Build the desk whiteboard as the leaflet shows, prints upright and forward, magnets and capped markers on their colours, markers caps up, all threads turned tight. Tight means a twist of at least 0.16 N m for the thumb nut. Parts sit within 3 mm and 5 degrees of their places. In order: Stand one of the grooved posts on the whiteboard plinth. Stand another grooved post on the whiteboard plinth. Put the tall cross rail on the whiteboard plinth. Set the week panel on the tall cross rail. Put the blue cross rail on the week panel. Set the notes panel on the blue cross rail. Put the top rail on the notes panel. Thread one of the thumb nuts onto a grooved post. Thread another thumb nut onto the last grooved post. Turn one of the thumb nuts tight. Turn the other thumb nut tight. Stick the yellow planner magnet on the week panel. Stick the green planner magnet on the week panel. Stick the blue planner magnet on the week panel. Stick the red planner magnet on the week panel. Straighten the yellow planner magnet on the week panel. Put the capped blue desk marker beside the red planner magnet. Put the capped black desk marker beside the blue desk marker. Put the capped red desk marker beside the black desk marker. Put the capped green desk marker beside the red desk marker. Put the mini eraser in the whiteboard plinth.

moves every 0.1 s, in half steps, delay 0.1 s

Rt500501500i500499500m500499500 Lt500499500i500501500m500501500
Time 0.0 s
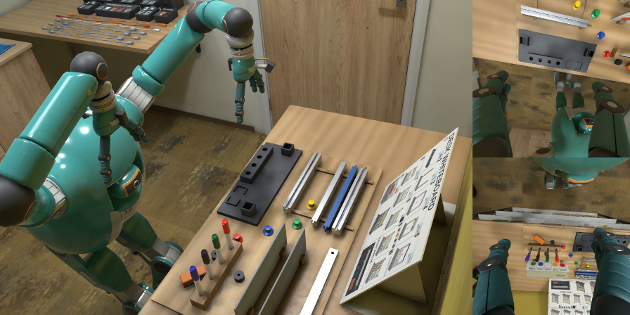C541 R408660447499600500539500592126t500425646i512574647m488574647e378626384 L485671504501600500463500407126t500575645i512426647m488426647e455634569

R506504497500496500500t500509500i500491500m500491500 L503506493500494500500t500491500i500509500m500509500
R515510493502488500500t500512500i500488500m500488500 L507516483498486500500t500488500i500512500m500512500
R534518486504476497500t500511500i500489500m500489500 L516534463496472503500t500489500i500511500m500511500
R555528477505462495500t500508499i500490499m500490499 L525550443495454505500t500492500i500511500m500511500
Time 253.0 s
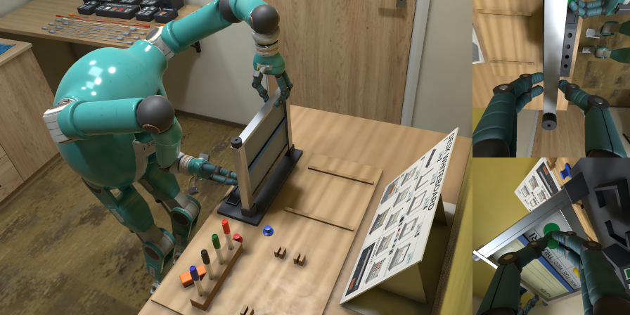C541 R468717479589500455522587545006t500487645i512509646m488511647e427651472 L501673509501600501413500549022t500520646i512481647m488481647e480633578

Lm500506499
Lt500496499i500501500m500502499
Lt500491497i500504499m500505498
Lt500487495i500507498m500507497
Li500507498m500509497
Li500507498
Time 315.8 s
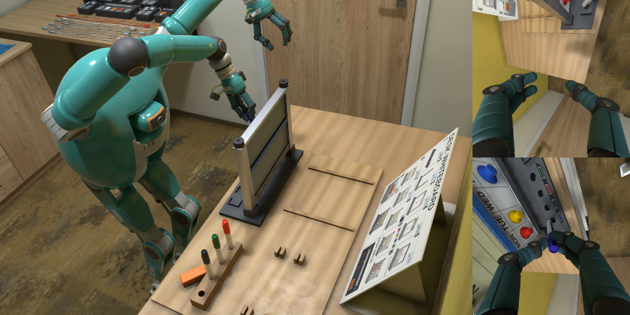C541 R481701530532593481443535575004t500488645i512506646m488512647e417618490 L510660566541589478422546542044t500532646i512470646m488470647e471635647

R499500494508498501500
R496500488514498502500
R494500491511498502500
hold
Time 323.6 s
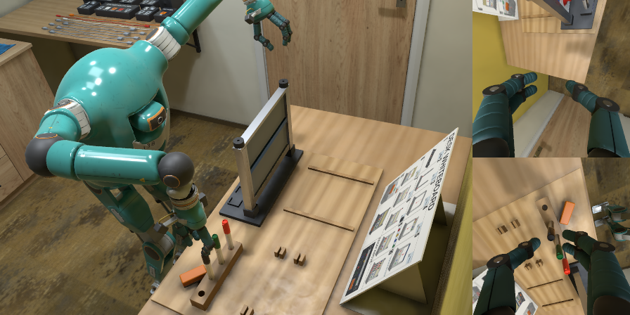C541 R449701409500600500435500576034t500474645i512525647m488525646e376640430 L510660566541589478422546542044t500532646i512470646m488470647e471635647

hold
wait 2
R504506499t500501500i500498500m500499500
R506516501t500506498i500495498m500496499
R506530501502500502500t500501500i500498500m500499500
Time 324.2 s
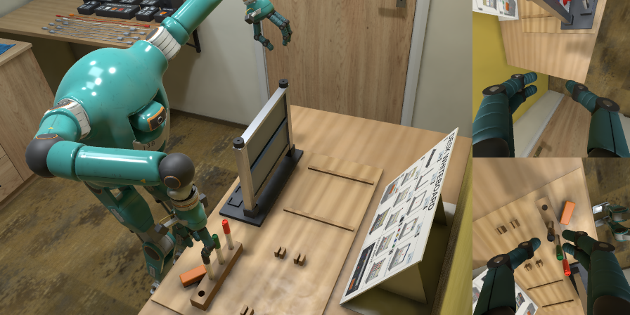C541 R449702409500600500436501576031t500476645i512523647m488524646e377641429 L510660566541589478422546542044t500532646i512470646m488470647e471635647

R506538499t500506499i500495499m500495499
R504532499t500499501i500500501m500499501
R502522500t500504499i500497499m500497499
R500510500t500498501i500501501m500501501
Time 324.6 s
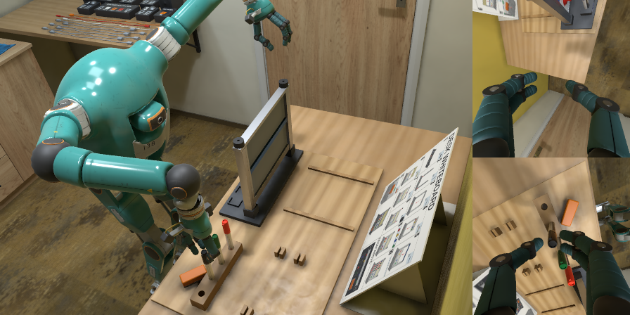C541 R450709409500600501436499576026t500478645i512521646m488522646e379644429 L510660566541589478422546542044t500532646i512470646m488470647e471635647

Ri500501500
Rm500501501
R500500500i500501500
Rt500504500i500496500m500496500
Rt500505500m500495500
Rt500505500i500495500m500495500
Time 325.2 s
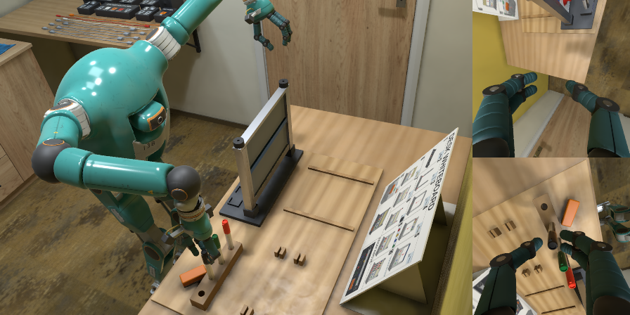C541 R450709409500600501436499576023t500480645i512519646m488520647e378644429 L510660566541589478422546542044t500532646i512470646m488470647e471635647

Rt500505500i500495500m500495500
Rt500505500i500495500m500495500
Rt500505500i500495500m500495500
Rt500505500i500495500m500494500
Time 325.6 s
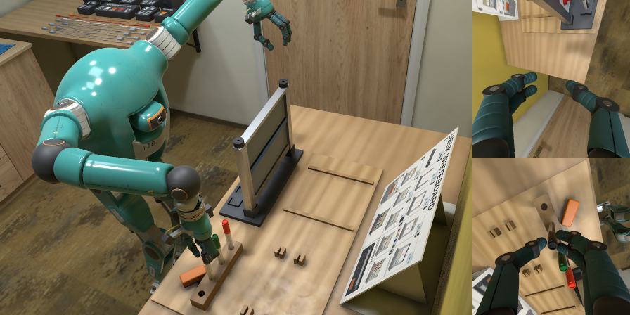C541 R450709409500600501436499576011t500486645i512514646m488514647e378644429 L510660566541589478422546542044t500532646i512470646m488470647e471635647

Rt500505500i500495500m500494500
Rt500500499i500495500m500499500
Rt500502499i500499500m500497499
Rt500508497i500496498m500493497
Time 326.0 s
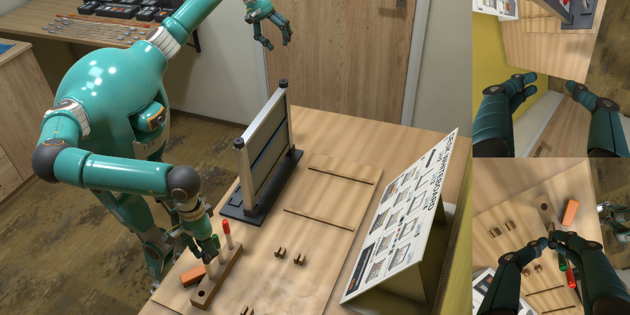C541 R450709409500600501436499576008t500486646i512510647m488512647e378644429 L510660566541589478422546542044t500532646i512470646m488470647e471635647

Rt500514495i500493497m500490496
Rt500512495i500493497
Ri500492497m500490496
hold
hold
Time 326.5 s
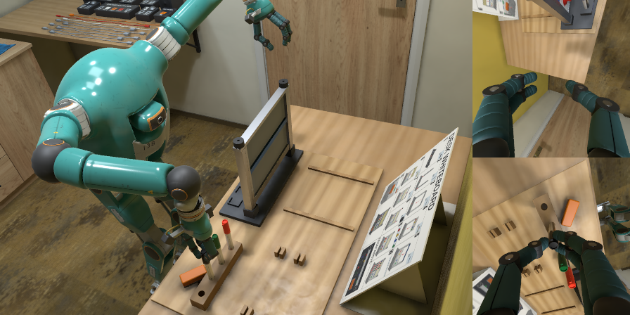C541 R450709409500600501436499576005t500489645i512510647m488512647e378644429 L510660566541589478422546542044t500532646i512470646m488470647e471635647

R500486500e501490506
R500468502e501484506
R497444509e493476507
R493430519e491472508
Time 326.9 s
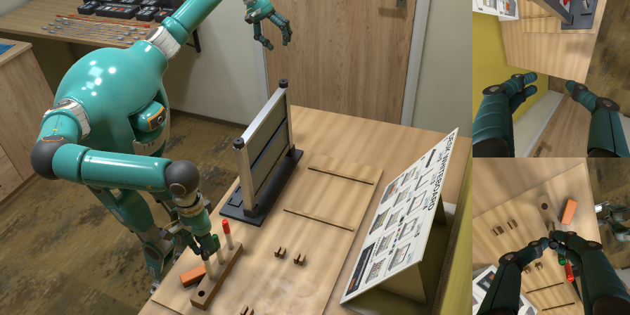C541 R450703410499600501436499576005t500489645i512510647m488512647e378641430 L511660566541589478422546542044t500532646i512470646m488470647e471635647

R486434549500500498500e470466505
R476458579498500498500t500511495i500492496e456470501
R487466595494500491500t500512495i500490496m500488496e454472501
R498482602494500487500t500514494i500489495m500487495e470480503
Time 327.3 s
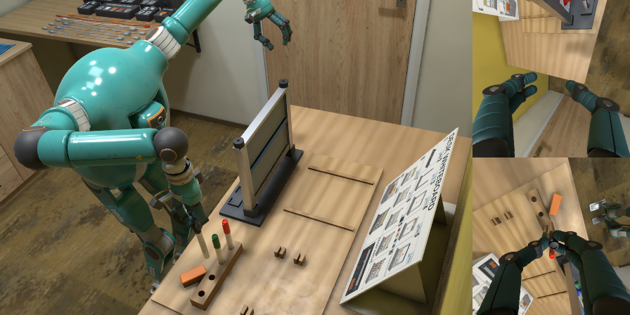C541 R446692425503600498436503576005t500489645i512510646m488512647e370634431 L510660566541589478422546542044t500532646i512470646m488470647e471635647

R512484601493502485500t500512494i500491496m500488495e487478508
R518488600493502485500t500511496i500492497m500490496e502478512
R521492602496500488500t500510496i500493497e517478516
R523492602496500490500e530478520
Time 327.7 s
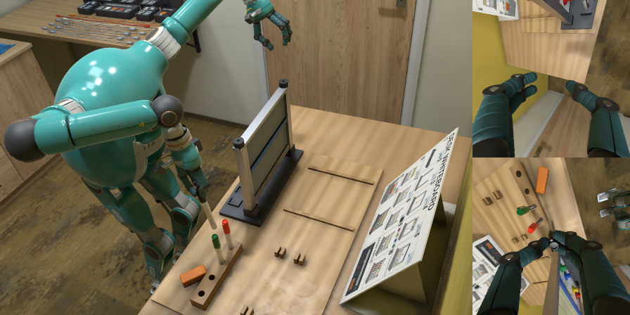C541 R450689447513599492437514576005t500489646i512510646m488511647e370629433 L510660566541589478422546542044t500532646i512470646m488470647e471635647

R525492601497500492500m500491496e539476526
R524496599499500494500e546476531
R527496601e552476536
R526494599499500496500e555476542
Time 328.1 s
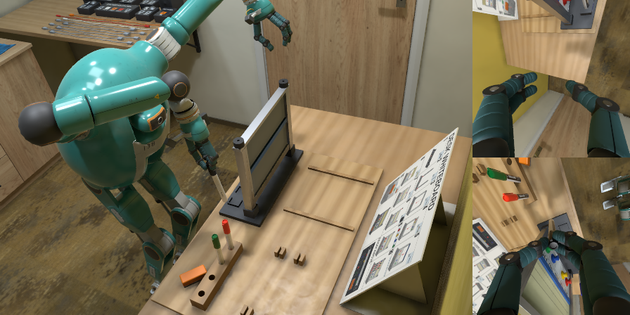C541 R456688470518598490438519576005t500489646i512510646m488511647e380623440 L510660566541589478422546542044t500532646i512470646m488470647e471635647

R527498601499500496500e558478547
R528500599499500496500e557480550
R530502598499500494500e560482557
R532504598499500494500e559484563
